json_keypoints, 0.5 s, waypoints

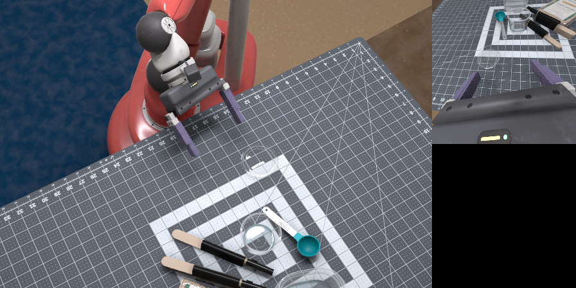R 355 187 842, 51 64 -57, 82 -57 10, 110. Camera 884 278 1836, -45 -8 -89, -22 97 3
{"arm": {"points": [293.3, 109.8, 910.4, 301.8, 223.7, 835.8, 408.2, 150.2, 848.8]}}

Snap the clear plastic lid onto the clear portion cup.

{"arm": {"points": [321.1, 195.7, 913.5, 302.4, 300.8, 828.4, 418.0, 241.4, 828.9]}}
